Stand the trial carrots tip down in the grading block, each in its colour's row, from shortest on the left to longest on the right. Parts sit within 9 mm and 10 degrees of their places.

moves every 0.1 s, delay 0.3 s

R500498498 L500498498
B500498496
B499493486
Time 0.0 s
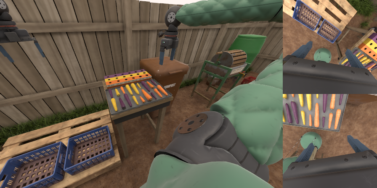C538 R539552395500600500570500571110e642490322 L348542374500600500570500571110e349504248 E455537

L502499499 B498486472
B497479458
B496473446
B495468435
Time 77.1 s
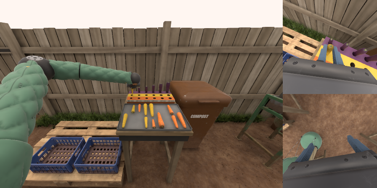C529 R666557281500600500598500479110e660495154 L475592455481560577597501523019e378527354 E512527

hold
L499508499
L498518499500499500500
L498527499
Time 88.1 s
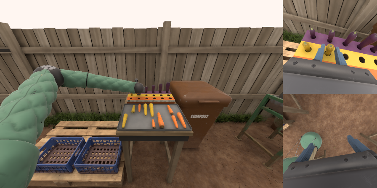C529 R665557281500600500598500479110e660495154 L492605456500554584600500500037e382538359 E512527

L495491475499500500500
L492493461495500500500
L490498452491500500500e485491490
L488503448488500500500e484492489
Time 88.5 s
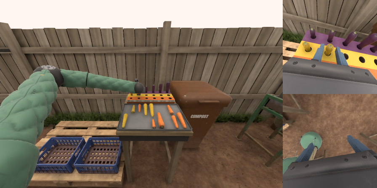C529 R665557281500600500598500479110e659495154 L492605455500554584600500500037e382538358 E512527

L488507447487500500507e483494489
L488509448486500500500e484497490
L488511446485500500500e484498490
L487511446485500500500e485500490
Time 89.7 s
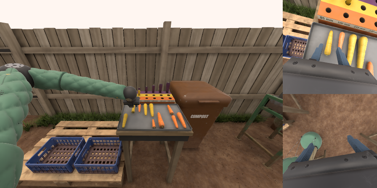C528 R666557281500600500598500479110e660495155 L481611403501581559600500499044e362534346 E512527

L499510499
L499521499500499500500
L499526499
L499522500
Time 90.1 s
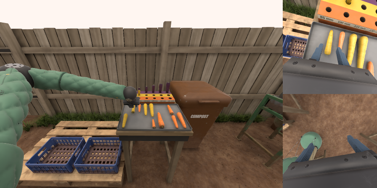C528 R666557281500600500598500479110e660495155 L481612403500581559600500499044e362534346 E512527

L499517499
L499511499
L499504499
L499501499
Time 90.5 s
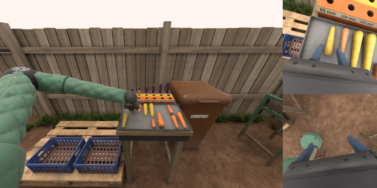C528 R666557281500600500598500479110e660495155 L481621403500581559600500500044e363538348 E512527

hold
L499499499500500500495
hold
hold
L499499499500500500495
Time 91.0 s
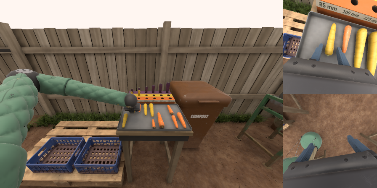C528 R666557281500600500598500479110e660495155 L481624403500581559600500500044e363540349 E512527

hold
L499499500500500500495
hold
L499499499501500500495
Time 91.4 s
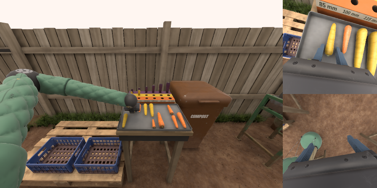C528 R666557281500600500598500479110e660495155 L481624402500581559600500500036e363540349 E512527

hold
L499498499500500500495
hold
L499499500500500500495
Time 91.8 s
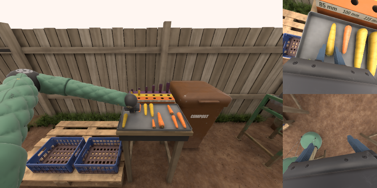C528 R666557281500600500598500479110e660495155 L481624403500581559600500500026e364540349 E512527

hold
L499499499
hold
hold
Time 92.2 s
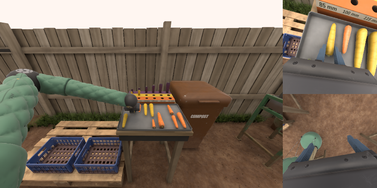C528 R666557281500600500598500479110e660495155 L481624403499581559600501500025e364540349 E512527

hold
L499489499497498497500e501496499
L499479499495494494500e497491496
L500474499492491491500
L501476499490489489500
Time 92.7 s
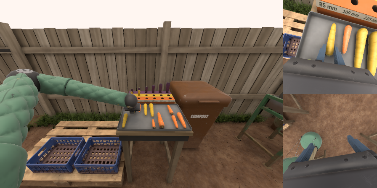C528 R666557281500600500598500479110e660495154 L481623402500582558600500501025e363539348 E512527

L502477501488488489500
L503478502488488488500
L504479504488488488500
L504480506488488488500
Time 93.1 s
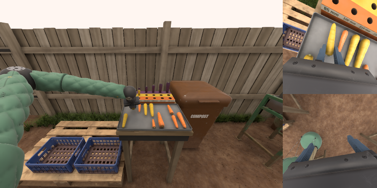C528 R666557281500600500598500479110e660495155 L482614402503587548598488514025e361537346 E512527

L505480509489488489500
L506480511489487488500
L508480513489487488500e507500505
L509481515488488488500e508500506
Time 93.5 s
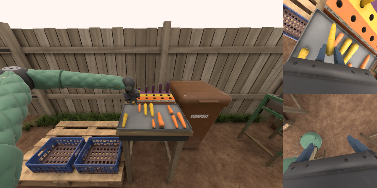C528 R666557281500600500598500479110e660495155 L484606404511593534591477534025e360537345 E512527

L510481518488488488500
L511483519489488488500
L512483522489488488500
L513483524489488488500
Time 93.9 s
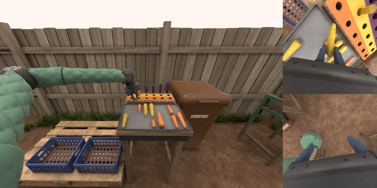C528 R666557281500600500598500479110e660495154 L488599410522595521579470554025e361537346 E512527

L513485526489488488500
L514486527489487489500e518506513
L515487529488487488500e520508514
L516487530489488488500e522509515
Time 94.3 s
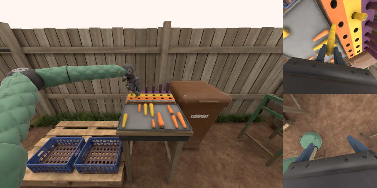C529 R666557281500600500598500479110e660495154 L493593420535593510563469571025e365539349 E512527

L515489531489488488500e521511514
L516490530489487488500
L515491530489487488500
L514493528489487488500
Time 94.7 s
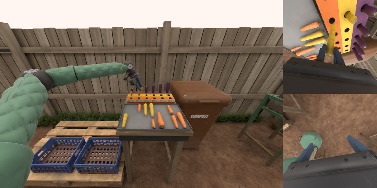C529 R666557281500600500598500479110e660495154 L500588432548588502544473585025e371541353 E512527

L513494526489488488500
L512496524489488488500
L511498522489488488500
L510500519489488489500
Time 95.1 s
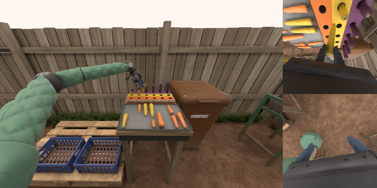C529 R666557281500600500598500479110e660495154 L506585444562578499524483595025e378546358 E512527

L507502514491490491500
L504503509493492493500
L501501504
L499500501499499498500
